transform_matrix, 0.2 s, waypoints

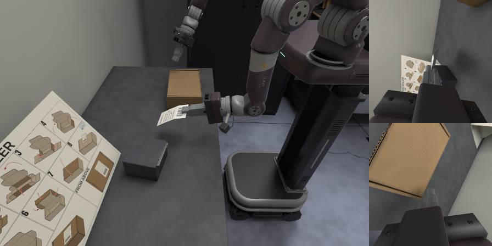R 554 -166 148, 40 44 -81, 56 58 59, 0. L 497 239 146, 96 -12 -24, -23 4 -97, 0. Base. Camera 487 825 604, 2 -75 -66, -100 -2 0
right matrix: -0.728 0.560 0.395 0.554 0.685 0.579 0.442 -0.166 0.018 0.592 -0.806 0.148; gripper: 0.000
left matrix: -0.128 -0.233 0.964 0.497 -0.992 0.044 -0.121 0.239 -0.014 -0.971 -0.237 0.146; gripper: 0.000
base: 0.000 0.000 0.000

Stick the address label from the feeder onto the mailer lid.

right matrix: -0.728 0.560 0.396 0.554 0.685 0.580 0.441 -0.167 0.018 0.592 -0.806 0.148
left matrix: -0.110 -0.227 0.968 0.492 -0.994 0.044 -0.103 0.186 -0.019 -0.973 -0.231 0.149
